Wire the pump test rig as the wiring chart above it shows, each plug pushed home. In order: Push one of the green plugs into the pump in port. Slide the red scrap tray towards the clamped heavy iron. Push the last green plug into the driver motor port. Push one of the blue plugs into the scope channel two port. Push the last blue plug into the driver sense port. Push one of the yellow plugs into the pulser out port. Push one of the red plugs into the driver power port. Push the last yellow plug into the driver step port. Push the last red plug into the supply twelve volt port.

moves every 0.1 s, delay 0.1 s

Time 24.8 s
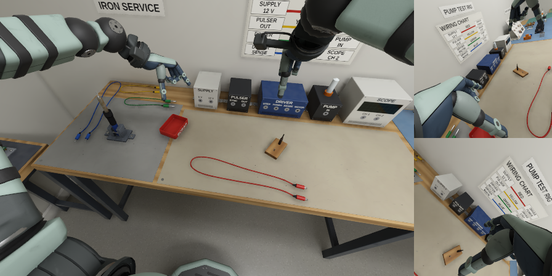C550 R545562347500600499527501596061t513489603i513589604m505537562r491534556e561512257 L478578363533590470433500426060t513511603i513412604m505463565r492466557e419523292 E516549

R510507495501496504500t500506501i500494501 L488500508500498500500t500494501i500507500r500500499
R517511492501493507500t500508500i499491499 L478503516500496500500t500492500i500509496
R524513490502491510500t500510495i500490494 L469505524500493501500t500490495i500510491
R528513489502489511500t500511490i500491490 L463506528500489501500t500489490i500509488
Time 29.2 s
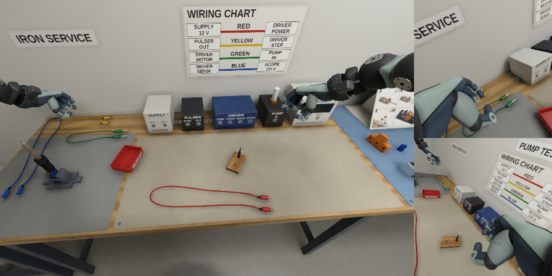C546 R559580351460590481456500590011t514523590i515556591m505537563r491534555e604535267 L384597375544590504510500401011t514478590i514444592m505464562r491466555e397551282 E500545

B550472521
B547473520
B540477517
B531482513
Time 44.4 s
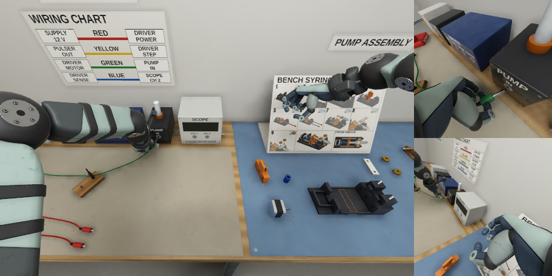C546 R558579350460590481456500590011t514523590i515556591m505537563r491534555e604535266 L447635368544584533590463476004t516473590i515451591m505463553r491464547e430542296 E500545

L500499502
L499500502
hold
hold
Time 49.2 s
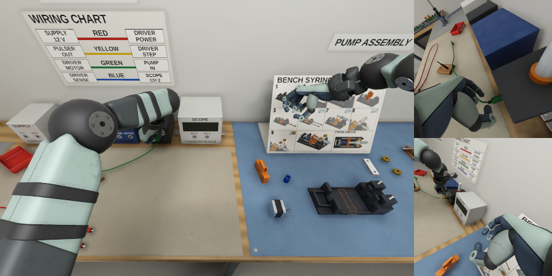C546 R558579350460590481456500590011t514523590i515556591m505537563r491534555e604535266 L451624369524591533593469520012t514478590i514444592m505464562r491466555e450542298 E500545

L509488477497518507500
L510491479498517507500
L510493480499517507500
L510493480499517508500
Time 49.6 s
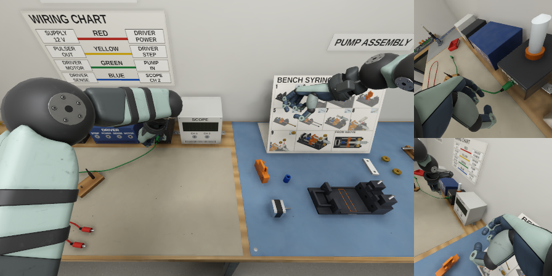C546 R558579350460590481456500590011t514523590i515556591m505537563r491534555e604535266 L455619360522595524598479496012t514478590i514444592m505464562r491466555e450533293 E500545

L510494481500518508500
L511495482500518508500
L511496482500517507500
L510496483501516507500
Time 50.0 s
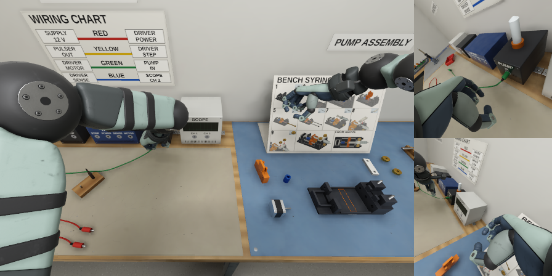C546 R558579350460590481456500590011t514523590i515556591m505537563r491534555e604535267 L460617352516597519595490470012t514478590i514444592m505464562r491466555e452527288 E500545

L509497485502515507500
L507498489501512505500
L505499492501509503500
L502500495
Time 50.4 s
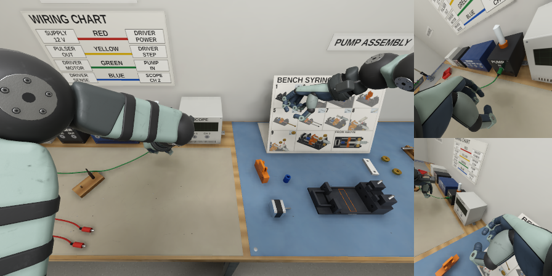C546 R558579350460590481456500590011t514523590i515556591m505537563r491534555e604535267 L463616347511598518588499452012t514478590i514444592m505464562r491466555e453524285 E500545

hold
L499499499500500500500
hold
hold
B500504500
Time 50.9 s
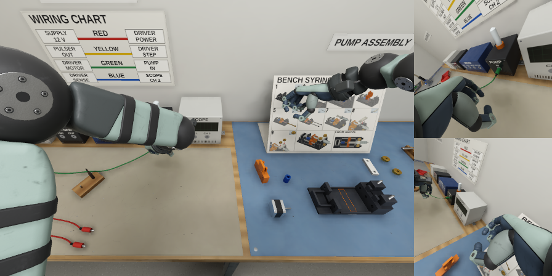C546 R558579350460590481456500590011t514523590i515556591m505537563r491534555e604535267 L464616347511598518586500450012t514478590i514444592m505464562r491466555e453524285 E500545

B500511500
B500519500
B500527500
B500535500
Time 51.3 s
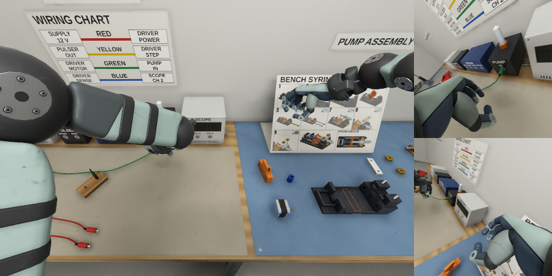C546 R558579350460590481456500590011t514523590i515556591m505537563r491534555e603535267 L463616347511598518586500450012t514478590i514444592m505464562r491466555e452524285 E500545

B500542500
B499548500
B499554500
B499560500
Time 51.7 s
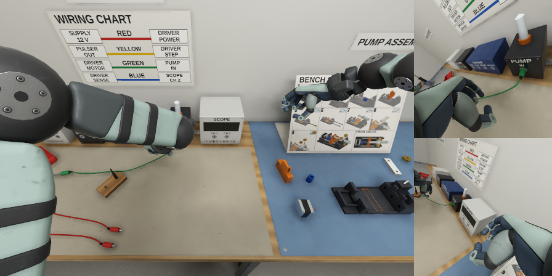C546 R558579350460590481456500590011t514523590i515556591m505537563r491534555e603535267 L463616347511598518586500450012t514478590i514444592m505464562r491466555e452524285 E500545

B500564500
B500567501
B500571501
B499572500
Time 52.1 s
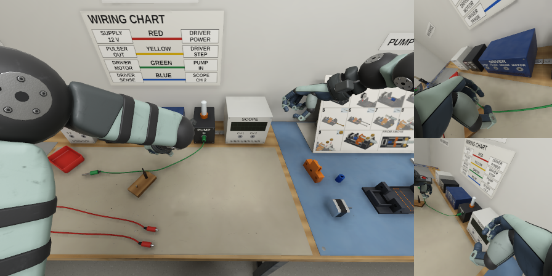C546 R558579350460590481456500590011t514523590i515556591m505537563r491534555e604535267 L464616347511598518586500450012t514478590i514444592m505464562r491466555e453524285 E500545

B499573500
B499574500
B500574500
B500572500
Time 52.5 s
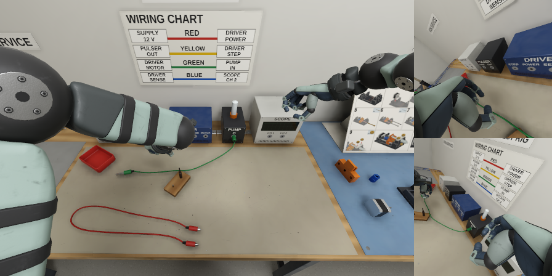C546 R558579350460590481456500590011t514523590i515556591m505537563r491534555e604535267 L464616347511598518586500450012t514478590i514444592m505464562r491466555e453524285 E500545

B500569500
B499566500
B499562500
B499557501
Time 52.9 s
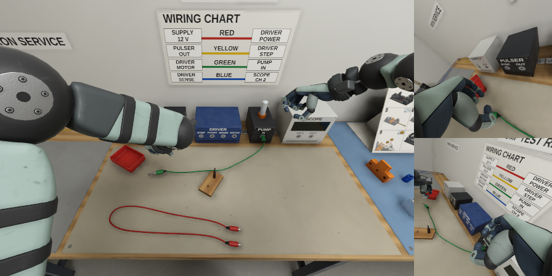C546 R559579350460590481456500590011t514523590i515556591m505537563r491534555e604535266 L464616347511598518586500450012t514478590i514444592m505464562r491466555e454524285 E500545

B500551501
B500545500
B500539500
B500531500
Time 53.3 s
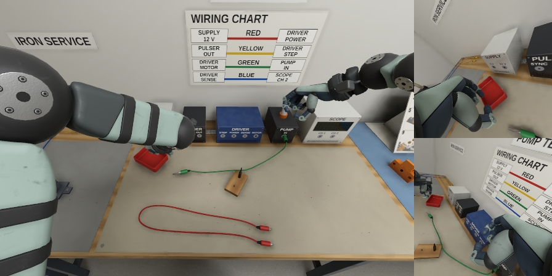C546 R559579350460590481456500590011t514523590i515556591m505537563r491534555e605535266 L464616347511598518586499450012t514478590i514444592m505464562r491466555e454524285 E500545

B500524500
B500516500
B500508500
hold
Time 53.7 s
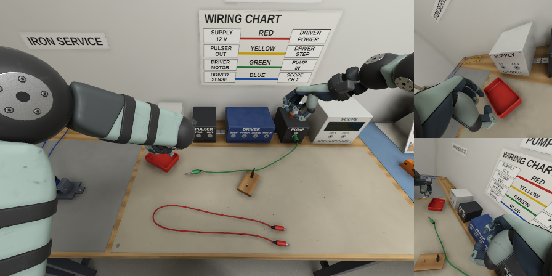C546 R559579350461590481456500590011t514523590i515556591m505537563r491534555e605535267 L464616347511598518586499450012t514478590i514444592m505464562r491466555e455524285 E500545

hold
hold
hold
hold
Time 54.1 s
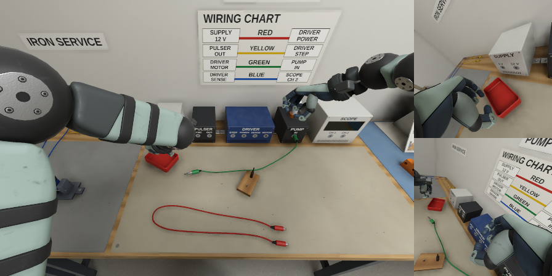C546 R558579350460590481456500590011t514523590i515556591m505537563r491534555e604535267 L464616347511598518586500450012t514478590i514444592m505464562r491466555e453524285 E500545

hold
hold
hold
L502506502497500502500
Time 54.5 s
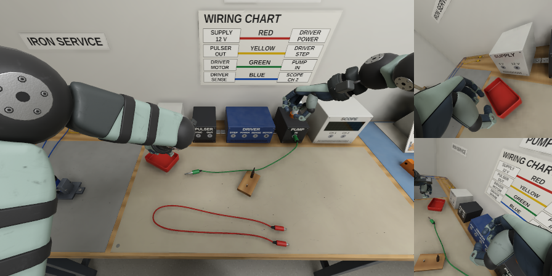C546 R558579350460590481456500590011t514523590i515556591m505537563r491534555e604535267 L464616347511598518586500450012t514478590i514444592m505464562r491466555e453524285 E500545

L503514505493500504500
L505522508490500506500
L505527509488500507500
L505532508491500506500
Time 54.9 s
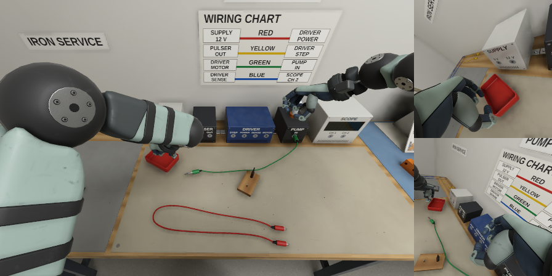C546 R558579350460590481456500590011t514523590i515556591m505537563r491534555e604535267 L466625349503600505586500450012t514478590i514444592m505464562r491466555e462532290 E500545

L504535506495500503500
L502530503498500501500
L500523501
L499515500
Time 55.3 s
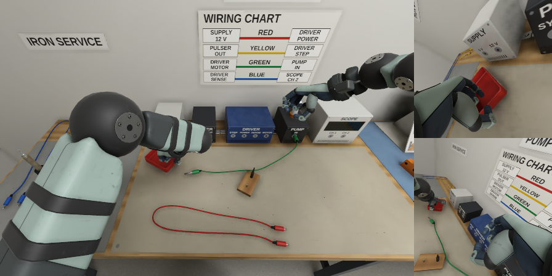C546 R558579350460590481456500590011t514523590i515556591m505537563r491534555e604535266 L467637351500600500587500450012t514478590i514444592m505464562r491466555e467543295 E500545

L499511499
hold
hold
L499499499
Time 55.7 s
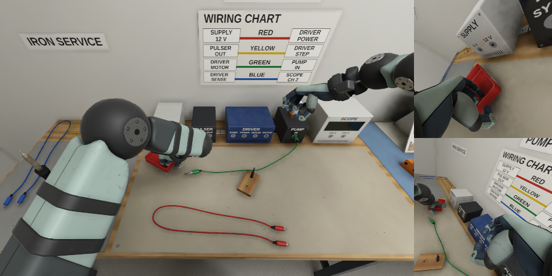C546 R558579350460590481456500590011t514523590i515556591m505537563r491534555e604535266 L467640351500600500586500450012t514478590i514444592m505464562r491466555e467545297 E500545

hold
Lt500499501i500502500
Lt501496501i501505500
Lt501496500i501505500
Lt501496500i501505500
Li500505500
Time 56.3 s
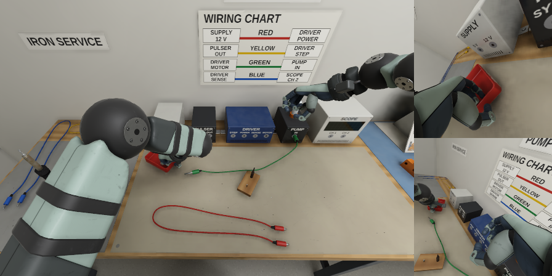C546 R558579350460590481456500590011t514523590i515556591m505537563r491534555e604535266 L467640351500600500586500450005t515474591i515449592m505464562r491466555e467545297 E500545

Lt500498500i500505500
Lt500498500i501505500
Lt500498500i501505500
Lt500496499i501505499
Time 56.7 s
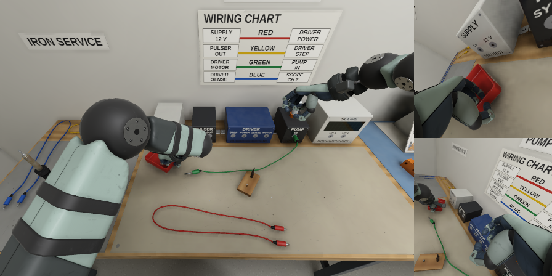C546 R558579350460590481456500590011t514523590i515556591m505537563r491534555e604535266 L467640351500600500586500450000t515472591i516455592m505464562r491466555e467545297 E500545

Lt500496499i500503499
Lt500496500
Lt500499499i500503498
Lt500496498i501505497m500500498r500500498
Lt501494496i502507495m500500497
Lr500500498
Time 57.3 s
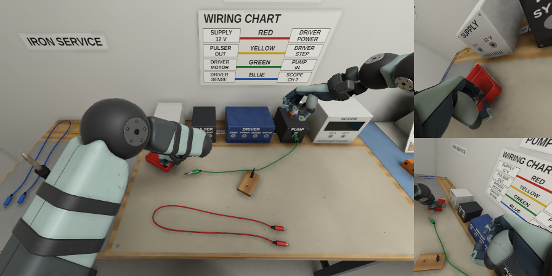C546 R558579350460590481456500590011t514523590i515556591m505537563r491534555e604535266 L467640351500600500586500450000t515469590i516457591m505464561r491466554e467545297 E500545

Lt501493497i502507496m500500497r500500498
L498496498500501500500r500500498
L496493497500503500500m500500497r500500498
L493492494500507500500t501493496r500500498
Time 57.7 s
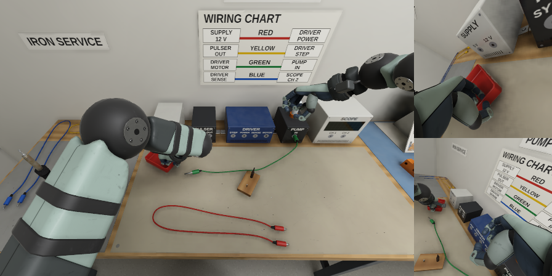C546 R558579350460590481456500590011t514523590i515556591m505537563r491534555e604535266 L467640351500600500586500449000t515469590i516458592m505463558r492466552e466543296 E500545

L489494491500511500500
L485496489500515500500m500500498r500500498
L482498487500517500500
L481499486500519500500m500500498r500499498
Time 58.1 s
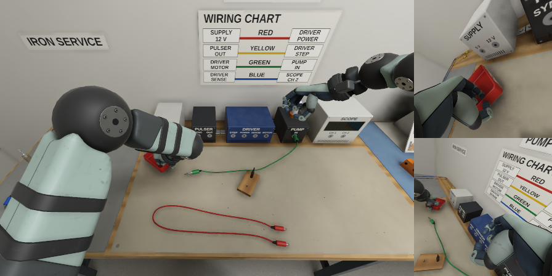C546 R558579350460590481456500590011t514523590i515556591m505537563r491534555e604535267 L462638348500600500576500435000t515469590i516458592m505463555r492466549e458536294 E500545

L481499487500519500500
L481499488500519500500
L481500488500519500500m500499499r500499499
L479500488500519500500
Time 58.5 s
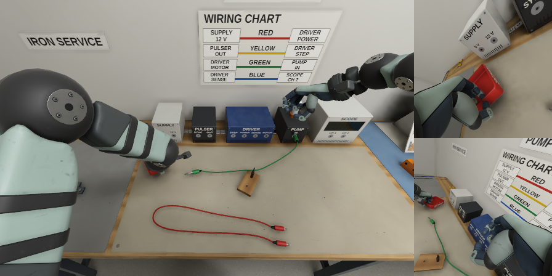C546 R558579350460590481456500590011t514523590i515556591m505537563r491534555e604535267 L454638343500600500555500416000t515469590i516458592m506463554r491465548e448530291 E500545

L479499489500519499500
L479499490500519500500
L479499490501519500500
L479500490500519500500
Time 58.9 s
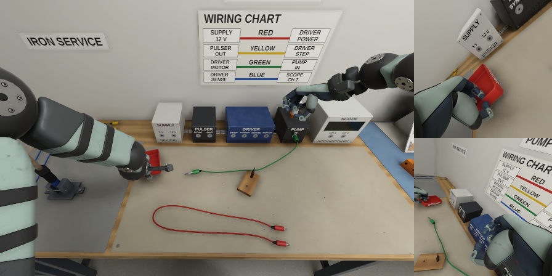C546 R558579350460590481456500590011t514523590i515556591m505537563r491534555e604535267 L446638338500600500529500404000t515469590i516458592m506462553r491464547e432528287 E500545

L479500491500520500500
L478499492500520500500
L478499492500520500500
L479499493500519500500
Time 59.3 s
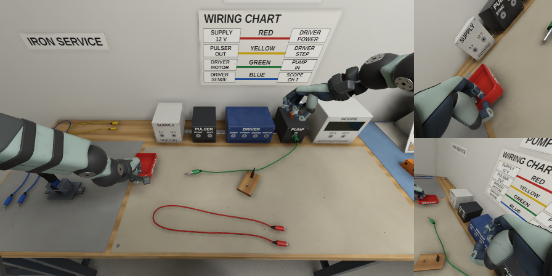C546 R559579350460590481456500590011t514523590i515556591m505537563r491534555e604535267 L438637335501600500502500400000t515469590i516458592m506462553r491464547e414529279 E500545

L481500494500518501500e467510482
L485501495500514501500
L488502497500511500500
L493505498500507500500
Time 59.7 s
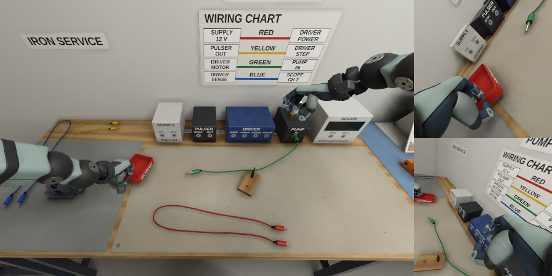C546 R559579350460590481456500590011t514523590i515556591m505537563r491534555e604535267 L431638333500600500479500402000t515469590i516458592m506462553r491464547e403532273 E500545

L497507498
L499506498500501500500
hold
hold
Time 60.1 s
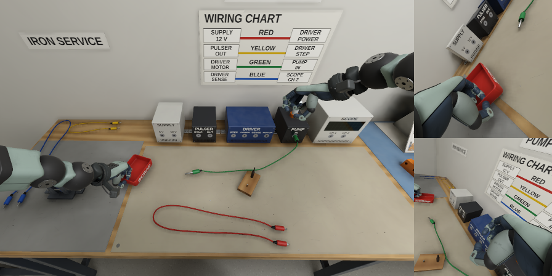C546 R559579350460590481456500590011t514523590i515556591m505537563r491534555e604535267 L429640333501600500474500404000t515469590i516458592m506462553r491464547e401534273 E500545

hold
R492502498 Lt501496498i501504498
R483505498500501500500 Lt499500500i500501500
R473510497500502500500 Lt500501500i500499500
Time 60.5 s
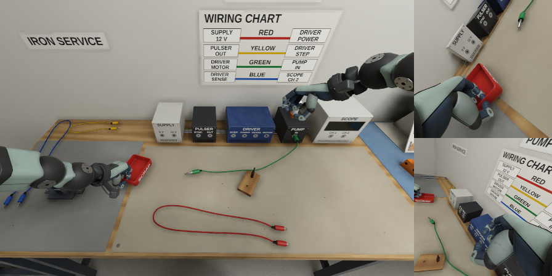C546 R556580350460590481456500590011t514523590i515556591m505537563r491534555e604535267 L429640333501600500474500403000t515469590i516458592m506462553r491464547e401534274 E500545

R467513497500502500500 Lt500501500
R462518497500503500500 Lt500501500i499499500
R460521497500504500500 L499498499t500501500i499498500
R461525497500504500500 L500489499t500505500i499494500
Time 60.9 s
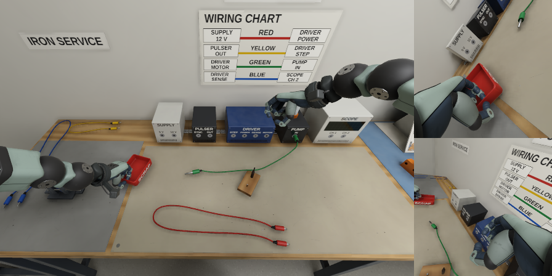C546 R542587349460590482460500592011t514523590i515556591m505537563r491534555e601535271 L429640333501600500474500403000t514471591i516456592m506462553r491464547e401534273 E500545

R463526496501504500500 L500477500t500508500i499489499m500501504r500501504
R464528496501505500500 L501463501499502497500t500508500i499489500m500500505
R466530496500505500500 L503454502498503494500t500504500i499493500m500500505r500501504
R467532497500505500500 L505449507497504490500t500501500m500500505r500501504
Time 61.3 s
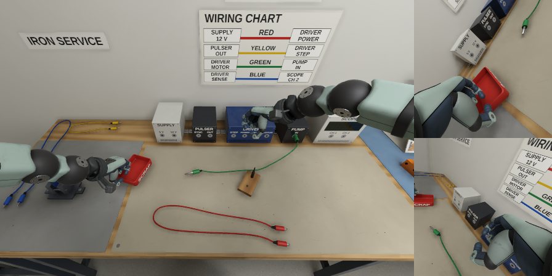C546 R526598348459590485466500594011t514523590i515556591m505537563r491534555e596536278 L430629333503600499472500404012t514479590i515445592m506463557r492465551e402526265 E500545

R468533497501504500500 L507448512496506487500t500499500m500501504r500501504
R470535498501504500500 L510448516495507485500
R472537498500504500500 L511449518494507485500t500499500m500500502
R473537498500504500500e480518524 L513450519494506486500r500500501
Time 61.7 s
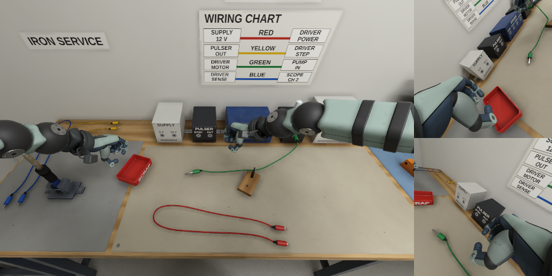C546 R513613348458590488472500596011t514523590i515556591m505537563r491534555e588540288 L434607339522597492465500406012t514478591i514444592m506464562r492466555e402524260 E500545

R475537497500503500500 L514451519495506487500
R479535497500502500500 L513453518496505489500
R482531498501502500500 L511457515496504491500
R487524498 L509465511
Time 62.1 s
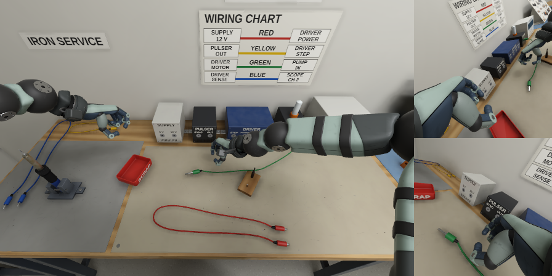C546 R503628347458590489476501597011t514523590i515556591m505537563r491534555e580548296 L439587347537591483457500410012t514478591i514444592m506463563r492466555e402526263 E500545

R491519498 L507474507499501498500
R496510498 L505485503
R499503499
hold
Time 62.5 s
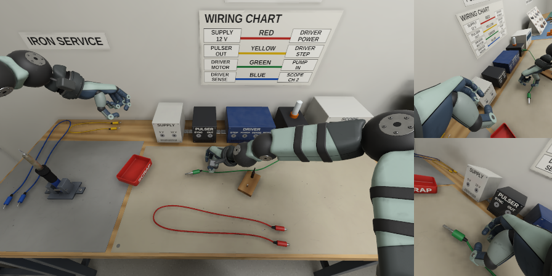C546 R499635347458590490477500597011t514523590i515556591m505537563r491534555e577551298 L441578350540590480456500410012t514478591i514444592m506463563r492466556e404525265 E500545

hold
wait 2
L502500499
R502498499
hold
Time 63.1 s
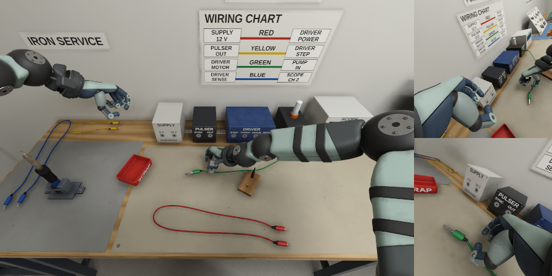C546 R499635347458590490477500597011t514523590i515556591m505537563r491534555e577551298 L442579350540590480456500410012t514478591i514444592m506463563r492466556e404525265 E500545

R501499499
hold
hold
R492503496500499501500
R484507493499497501500
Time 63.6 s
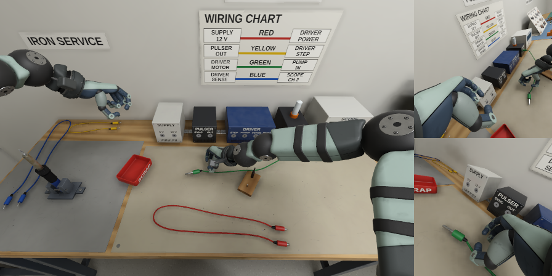C546 R498635347457590490476500597011t514523590i515556591m505537563r491534555e576552299 L442579350540590480456500410012t514478591i514444592m506463563r492466556e404525265 E500545

R481511492499497500500
R482513493500497500500
R487512495
R492510496
